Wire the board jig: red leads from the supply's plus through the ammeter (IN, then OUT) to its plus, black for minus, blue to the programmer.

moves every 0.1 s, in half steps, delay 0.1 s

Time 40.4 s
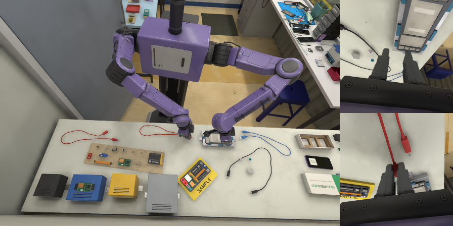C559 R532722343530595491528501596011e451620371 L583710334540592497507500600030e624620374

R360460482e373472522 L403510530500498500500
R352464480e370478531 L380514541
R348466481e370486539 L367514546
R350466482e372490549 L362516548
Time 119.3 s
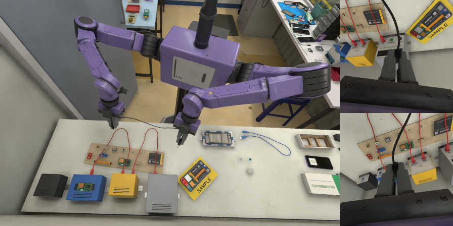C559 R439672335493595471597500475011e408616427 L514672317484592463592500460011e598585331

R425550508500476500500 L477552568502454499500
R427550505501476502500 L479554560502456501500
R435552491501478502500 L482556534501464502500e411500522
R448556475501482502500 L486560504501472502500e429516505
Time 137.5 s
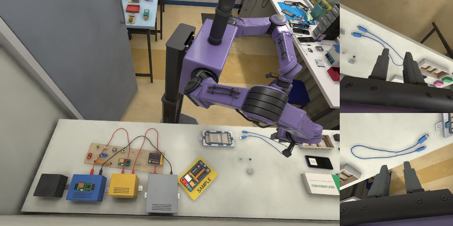C559 R638690329509595529405500531031e563590311 L650689379507595471597500523031e654632479

R482512517500446500500 L496510501500552500500
R482514517500446500500 L496510501500552500500
R482512519502446499500 L496510501500552500500
R480514518500446500500 L496508501498552501500e499522498
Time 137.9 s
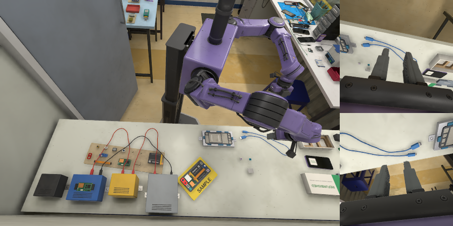C559 R635692332501595530400500502031e565593309 L650690379498595470600500495031e654636480

R482512517500446500500 L494510502498552501500e499524498
R480514518500448500500 L495510503500552500500e500524492
R482512517500446500500 L497510503500552500500
R481514515500446500500 L497510503500554500500
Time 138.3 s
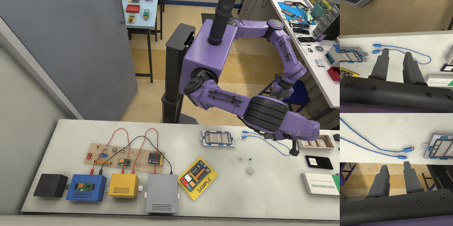C559 R632694334492595529404500474031e566596308 L649692380490595471595500468031e654640480

R481514515501446502500 L497510503500554500500
R481514515500446500500 L494510502500552500500
R481512515500446500500 L497510503500552500500e500518484
R481512515500446500500 L497510503500552500500e500518484
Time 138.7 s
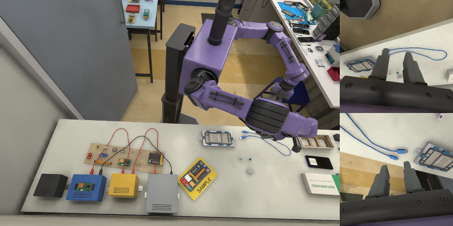C559 R629697337484595526415500447031e569598308 L648694380482595476581500442031e654642478

R483512515500446500500 L497510505500552500500e499518482
R483514515501448502500 L497510505500552500500e499516482
R483514515500446500500 L497510505500552500500
R483514515500446500500 L497510505500552500500
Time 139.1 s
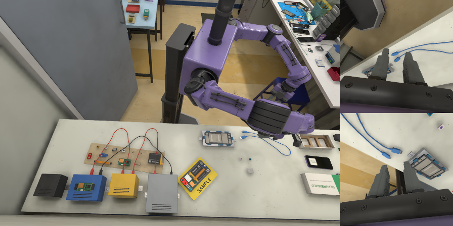C559 R626699339477595520434500425031e571600308 L648695381476595481562500422031e654644475

R483514515500446500500 L497510505500552500500
R483512515500446500500 L497510505500552500500
R483512513500446500500 L497510505500552500500e498514476
R483512513500446500500 L499510504500552500500
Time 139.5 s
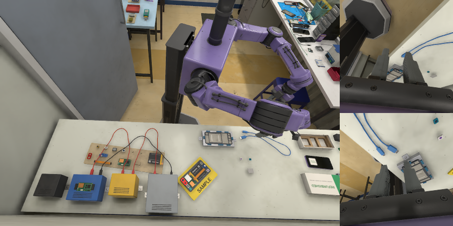C559 R624701341472595512459500409031e574602309 L648697382472595489538500407031e654646472

R485514512500448500500 L499510504500552500500
R485514512500446500500 L499510504500552500500
R485514514500446500500 L499512504500550500500
R485514514500446500500 L499520504500548500500
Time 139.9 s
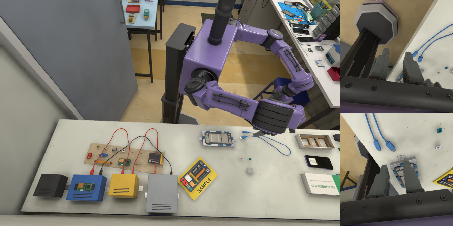C559 R621703343470595504487500401031e576603310 L647698382470595497510500401031e654647468

R485516514500448500500 L499538504500540500500e493526483
R487522512500450500500 L499556502500530500500e491536484
R491540511500458500500 L501564502e490542492
R492558508500468500500 L501558502
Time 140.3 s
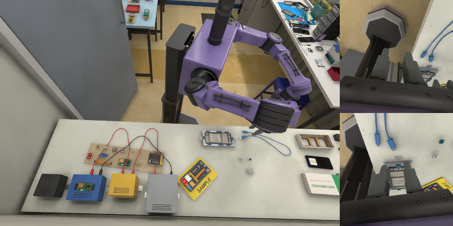C559 R619706345470595495515500401031e578604311 L647704383469595504489500401031e653650464

R495566505500480500500 L500540500
R497560503 L500522500
R498542501
hold
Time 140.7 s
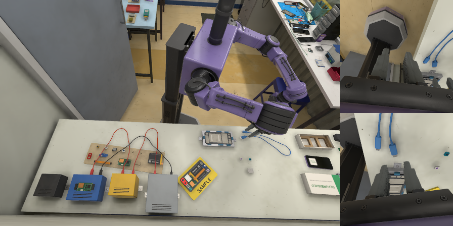C559 R618715346470595492526500403031e582609312 L647711383470595504487500401031e652655463

hold
hold
hold
R502512501 L500500500500502500500
R503526503
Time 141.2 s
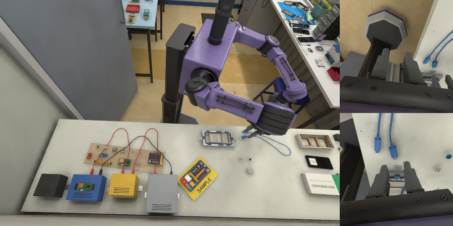C559 R618717346471595492526500403031e583610312 L647711383470595504487500401031e652655464

R505548505500498500500
R506562507e524548506
R506566507
R503558505
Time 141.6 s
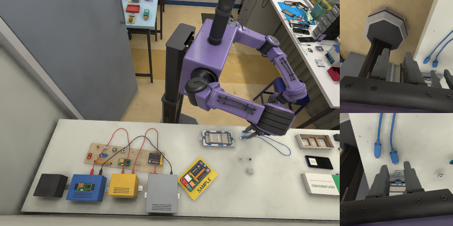C559 R619723347470595492527500404031e585614313 L647711383470595504487500401031e652655463

R502542501
R500526500
hold
hold
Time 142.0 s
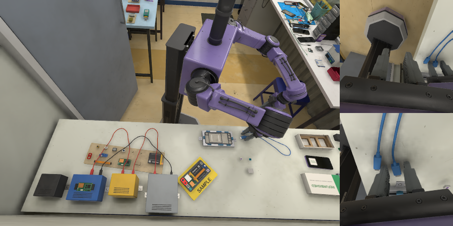C559 R619730347470595492527500404031e588620314 L648711383470595504486500401031e652655463

hold
R500502500500500500469 L500500500
hold
hold
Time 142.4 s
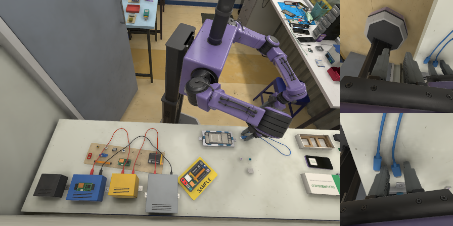C559 R619731347471595492527500404029e588620314 L647711383470595504486500401031e652655463

hold
hold
R501492498
R499478496 L499500498
R497456495 L494502491
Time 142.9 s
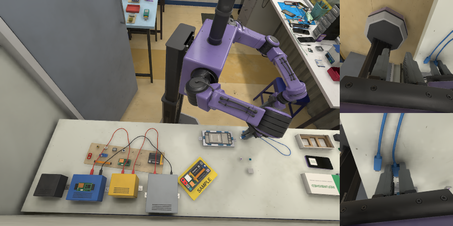C559 R619730347471595492527500404015e588620314 L647711383470595504486500401031e652655463

R489436491 L482504480
R474426472 L462508460
R456424452 L442514439e487510443
R435430427 L424518417500498500500e478518425
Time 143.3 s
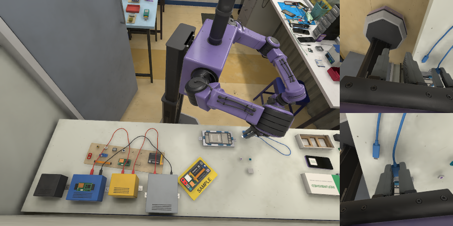C559 R618721345471595491527500404015e584614312 L644712379470595504486500401031e652655461

R420436412 L412522404e470520413
R414442405 L411522402e465516408
R416448411 L415522407e461512409
R431458428 L430516426e464510429
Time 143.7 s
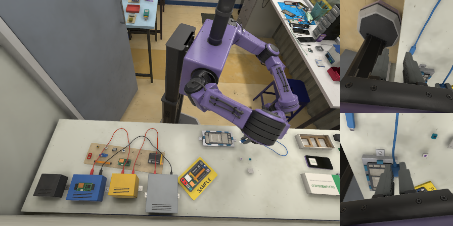C559 R606711332472596492527500404015e569606303 L632715365469595505487501401031e648657448

R449468448 L448512446
R469482469 L471508469
hold
R494496493501500502500
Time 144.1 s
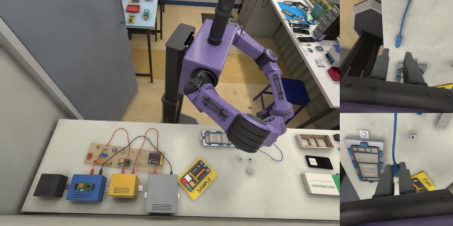C559 R598706323471595492527500404015e555603297 L624717356470595505487501401031e643659438

R499498498
hold
hold
L498510501498498501500
L498526501498496501500
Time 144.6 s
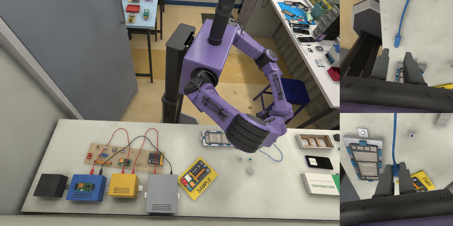C559 R598706323470595492527500404015e554603297 L624717356470595504487500401031e643659438

L498548501500494500500
L498562501500494500500
L498566501e485534500
L498558501e486532502
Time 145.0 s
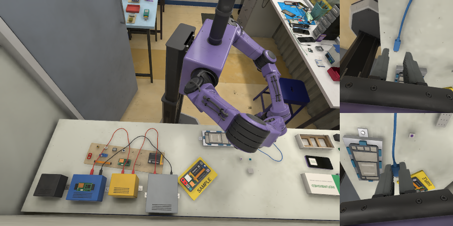C559 R598706323470595492527500404015e554603297 L623723356469595503490500401031e642661438

L498542501499498498500e488526501
L500526500
hold
hold
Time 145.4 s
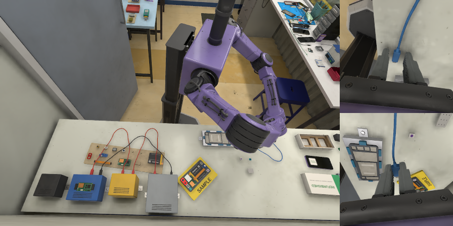C559 R598706323470595492527500404015e554603297 L623730356470595503491500400031e640665438

hold
L500502500500500500469
hold
hold
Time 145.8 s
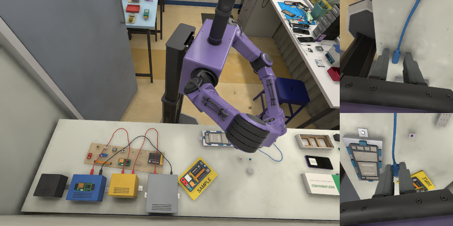C559 R598706323470595492527500404015e554603297 L623731356470595503491500400016e640666438

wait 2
R500490500 L500492500
R500480500 L500480500501498502500
R501464502500508500500 L501462504501492502500
R502456506500516500500 L502448508500484500500
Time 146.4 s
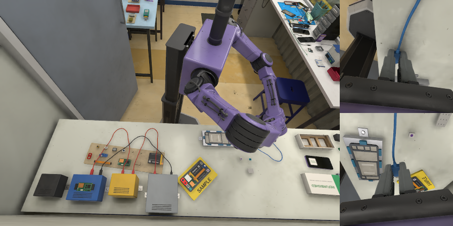C559 R598705323471595492527500404015e554603297 L623730356470595503491500400012e640665438

R503454512500528500500e483480507 L506442513500472500500
R506460515500538500500e489482507 L509442518500462500500
R509466516500546500500e492482508 L513444519501454502500e530478548
R510470516500550500500e494482510 L514446521501452502500
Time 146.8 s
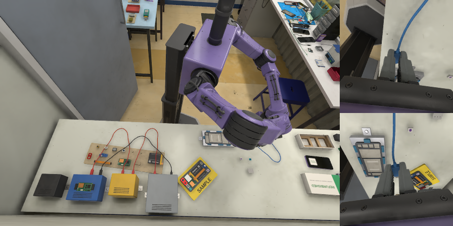C559 R598698324470595496515500401015e551600298 L624722358470595499503500400012e644661442

R509472518500550500500e495482512 L514448521501450502500
R509470518500550500500e492482510 L515448523500450500500
R509470518501550502500 L515448523500448500500
R509472518501552502500 L515450523500448500500
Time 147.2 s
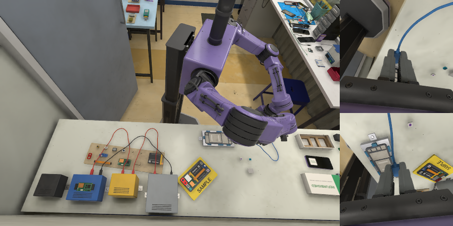C559 R600694327470595504489500401015e550597299 L626714361471595491530500404012e648657450

R509472518501552502500 L516450522500448500500
R511472518500552500500 L516450522501450502500e518466543
R511472518500552500500 L516448522501450502500e515468541
R511472518500552500500 L516448522500450500500e513468540
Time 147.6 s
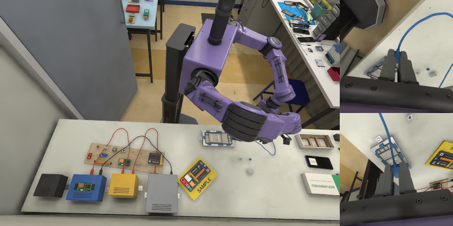C559 R601689329471595512462500408015e548594301 L629706364475595483555500417012e652652457

R510472516500552500500 L516450522500448500500e511466542
R510472516500552500500 L516450522500448500500e510462539
R510472516500550500500 L515450523501448502500e508462539
R511472518500550500500 L516448522500450500500e507458535
